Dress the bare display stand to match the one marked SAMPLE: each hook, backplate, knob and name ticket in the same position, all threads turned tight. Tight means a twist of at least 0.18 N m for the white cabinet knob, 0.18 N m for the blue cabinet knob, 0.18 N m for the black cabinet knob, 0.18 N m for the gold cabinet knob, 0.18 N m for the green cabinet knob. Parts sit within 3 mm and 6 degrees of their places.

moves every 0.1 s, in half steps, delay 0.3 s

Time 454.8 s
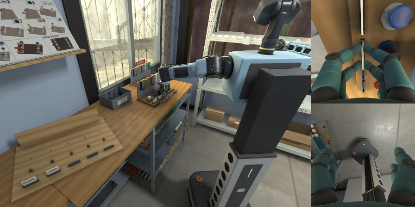C531 R707603512500600500576500435112t519434631i519566631m481566631r481434631e761558458 L524655545500600500422500562000t519506631i519492631m481493631r481507631e521583470

Li499514493m499511495r499489495
Li499514493m499511495r499489495
Li499514493m499511495r499489495
Lt500493497i499511495m499509496r499491496
Lt500498499i500504499m500503499r500497499
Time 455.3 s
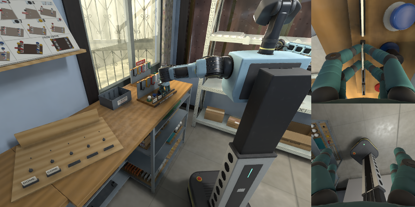C531 R707603512500600500576500435112t519434631i519566631m481566631r481434631e761558458 L524657545500600500422500562000t519506631i519492631m481493631r481507631e522584470

Lt500501500i500499500m500499500r500501500
Lt500503500i500497500m500497500r500503500
Lt500505500i500495500m500495500r500505500
Lt500509499i500491499m500491499r500509499
Lt500507500i500495500m500495500r500506500
hold
Lt500501500
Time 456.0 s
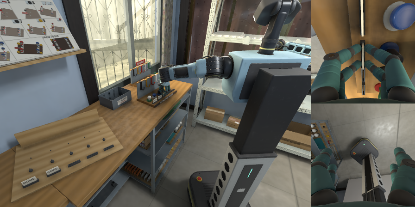C531 R707603512500600500576500435112t519434631i519566631m481566631r481434631e761558458 L524657545500600500422500562006t519510632i519488631m481489631r481511631e522584470

hold
hold
L499476497
L497452497498504499500
L489424489498520499500
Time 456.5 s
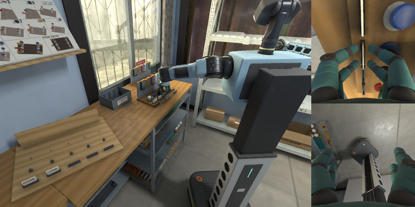C531 R707603512500600500576500435112t519434631i519566631m481566631r481434631e761558458 L524657545500600500422500562016t519516631i519484631m481485631r481516631e522584470

L478416479500542500500
L460436464500572500500
L446466452500594500500
L437490446498606499500
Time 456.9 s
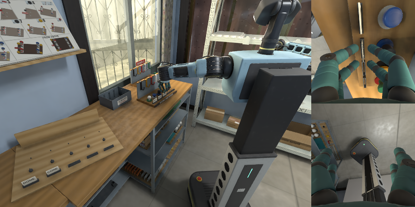C531 R707603512500600500576500435112t519434631i519566631m481566631r481434631e761558458 L523648545500600500427500568016t519516631i519484631m481485631r481516631e520582469

L438500449498606499500
L448504457498592499500
L461502466500572500500
L478500479500542500500
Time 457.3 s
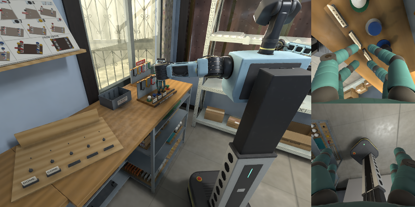C531 R707603512500600500576500435112t519434631i519566631m481566631r481434631e761558458 L513641537500600500475500597016t519516631i519484631m481485631r481516631e515577461

L491498490500520500500
hold
hold
hold
